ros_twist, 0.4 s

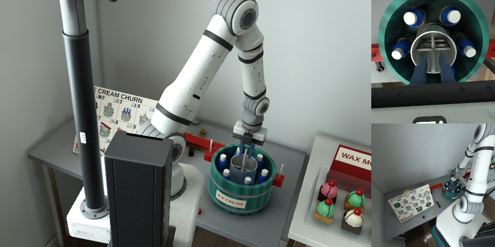R 343 -258 944, 0 0 -100, -22 -98 0, 22. Base. Camera -750 -182 1852, 80 11 -59, 18 -98 6

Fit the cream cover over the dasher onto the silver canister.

twist: {linear: {x: 0.028, y: 0.035, z: 0.166}, angular: {x: 0.00, y: 0.00, z: 0.00}}
gripper: {position: 0.052}
cmd_vel: {linear: {x: 0.000, y: 0.000}, angular: {z: 0.000}}
